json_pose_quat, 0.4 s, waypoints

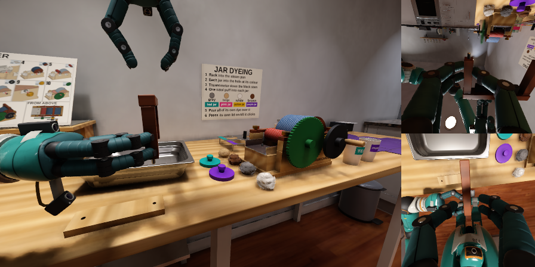R 481 -22 1165, 0 -3 -100, -4 -100 3, 38, tips 0 -28 145, 12 27 147, -12 27 147. L 419 -8 1031, -4 -100 5, 100 -4 1, 9, tips 0 14 145, 12 -13 146, -12 -13 146. Base. Head -17 12. Camera 197 -28 1088, 94 -29 -20, -30 -96 0
{"right": {"position": [0.481, -0.022, 1.165], "rotation": [0.016, 1.000, -0.018, 0.000], "gripper": 0.038, "thumb": [0.000, -0.028, 0.145], "index": [0.012, 0.027, 0.147], "middle": [-0.012, 0.027, 0.147]}, "left": {"position": [0.419, -0.008, 1.031], "rotation": [0.504, 0.500, 0.476, -0.519], "gripper": 0.009, "thumb": [0.000, 0.014, 0.145], "index": [0.012, -0.013, 0.146], "middle": [-0.012, -0.013, 0.146]}, "base": [0.000, 0.000, 0.000], "head": [-0.301, 0.202]}

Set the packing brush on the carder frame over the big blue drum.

{"right": {"position": [0.481, -0.023, 1.165], "rotation": [0.018, 1.000, -0.018, 0.003], "index": [0.012, 0.026, 0.146]}, "left": {"position": [0.418, -0.009, 1.030], "rotation": [0.505, 0.500, 0.475, -0.519], "gripper": 0.000, "thumb": [0.000, -0.015, 0.129], "index": [0.012, 0.013, 0.134], "middle": [-0.012, 0.013, 0.132]}, "base": [0.101, -0.003, 0.003]}
